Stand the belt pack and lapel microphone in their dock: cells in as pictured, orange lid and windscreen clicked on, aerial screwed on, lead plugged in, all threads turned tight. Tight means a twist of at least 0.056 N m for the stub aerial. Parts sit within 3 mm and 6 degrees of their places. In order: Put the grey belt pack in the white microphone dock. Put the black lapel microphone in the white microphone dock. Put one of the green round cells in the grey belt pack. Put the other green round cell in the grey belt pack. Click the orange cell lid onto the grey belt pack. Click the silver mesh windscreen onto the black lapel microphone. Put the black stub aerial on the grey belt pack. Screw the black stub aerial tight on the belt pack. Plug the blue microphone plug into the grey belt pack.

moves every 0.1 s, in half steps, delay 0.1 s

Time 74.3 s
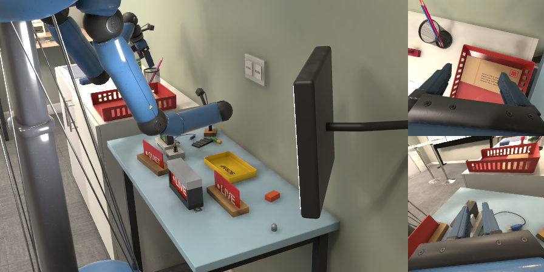C522 R465674721424535556560501580026e450643637 L425643837522590537549522416094e385631752

R529502513478502473500
R529502513478502473500
R531504514477502474500
R531504514477500474500
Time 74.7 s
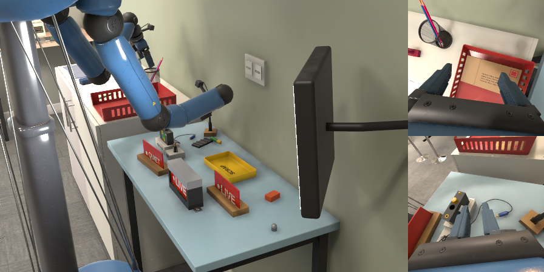C522 R472675724435558548561502580026e453641641 L425643837522590537549522416094e385631752

R530506512478500473500
R532508512479502471500
R532510512480502474500
R533512511480502474500
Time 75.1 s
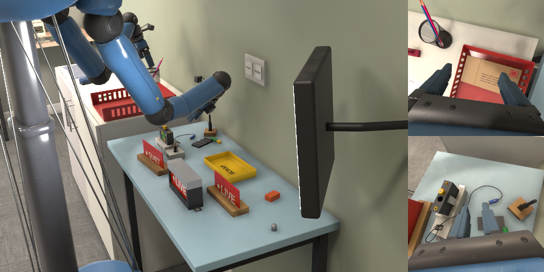C522 R479677727449577538562503579026e455638647 L425643837522590537549522416094e385631752

R533516511478502473500
R532518512478502473500
R533522511478502473500
R533528511479502471500
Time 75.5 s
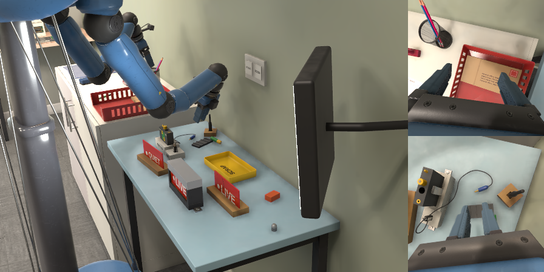C522 R486680730466591525563502577026e456634654 L425643837522590537549522416094e385631752

R535540512479502471500
R533552511480502474500
R529554509483502477500
R523548508488502480500
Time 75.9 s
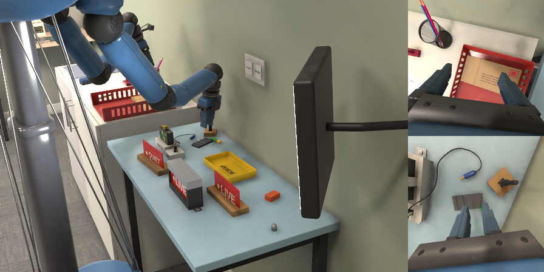C522 R494689733486599510565501576026e457630661 L425643837522590537549522416094e385631752

R512528504493500487500
R503508499497500496500
hold
hold
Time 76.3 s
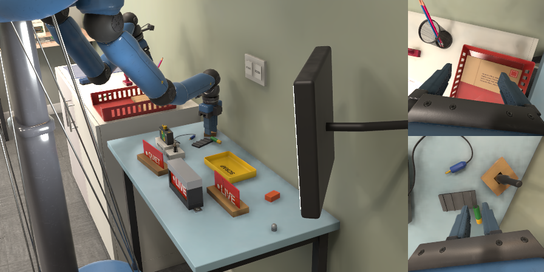C522 R497696734496600503565500576026e457627665 L425643837522590537549522416094e385631752

hold
R498516499
R497530501
R499530502
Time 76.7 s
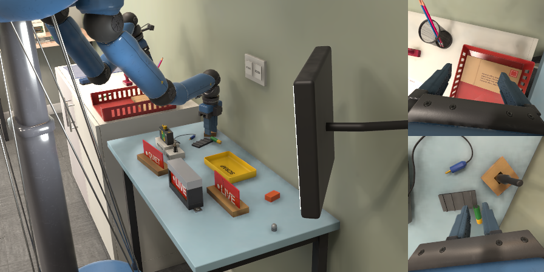C522 R497697733496600503565500576026e457627665 L425643837522590537549522416094e385631752

R499522502
hold
hold
R501500498
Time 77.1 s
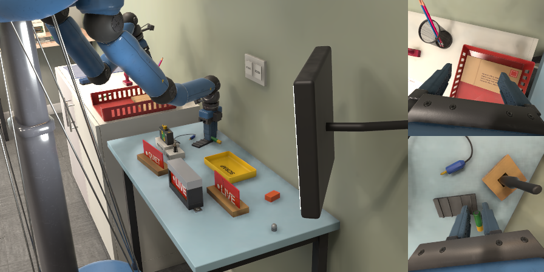C522 R497702734495600503565500576026e457626666 L425643837522590537549522416094e385631752

R501500498500500500474
hold
hold
hold
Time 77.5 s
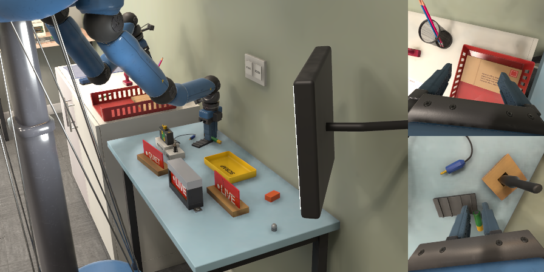C522 R497702734495600504565500576019e458626666 L425643837522590537549522416094e385631752

hold
hold
R498496499
R498484499
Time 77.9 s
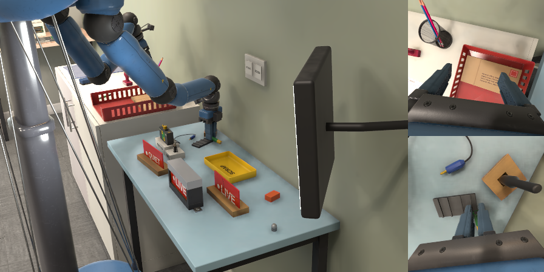C522 R497702734495600504565500576013e458626666 L425643837522590537549522416094e385631752

R500472500
R500466500
R500468500
R500480500
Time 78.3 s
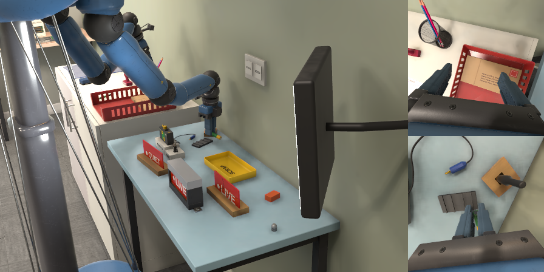C522 R497696734496600504565500576013e457627665 L425643837522590537549522416094e385631752

R500494500500500500500
hold
hold
R491472495505500503500
R483442493511502508500
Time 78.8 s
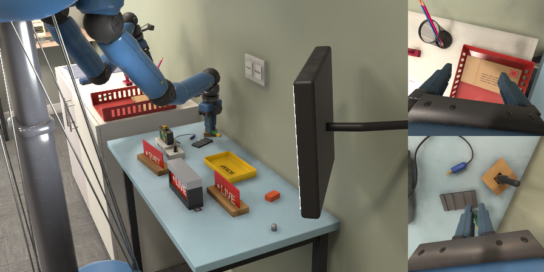C522 R497695734496600504565500576013e457628664 L425643837522590537549522416094e385631752

R477422492516504513500
R472414489517504516500
R467424489519502519500
R467440489521502520500
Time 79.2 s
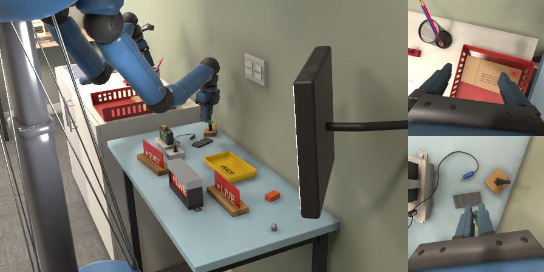C522 R492679732488598515567497574013e455633658 L425643837522590537549522416094e385631752

R464454487524504522500
R461462488526506523500
R459470487525504525500
R460476486525504525500
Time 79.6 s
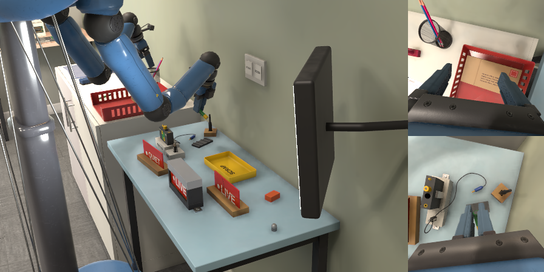C522 R484668730474591533570495571013e453637650 L425643837522590537549522416094e385631752

R460484486525504525500
R460488486525504525500
R460492486525502525500
R462494487526502523500
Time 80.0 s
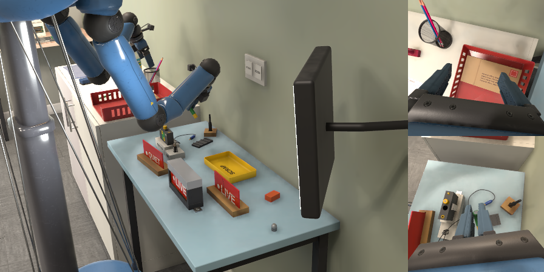C522 R475664726459577550573495568013e448642640 L425643837522590537549522416094e385631752

R462496487526504523500
R461498484525504525500
R461500484525502525500
R463500485524502524500
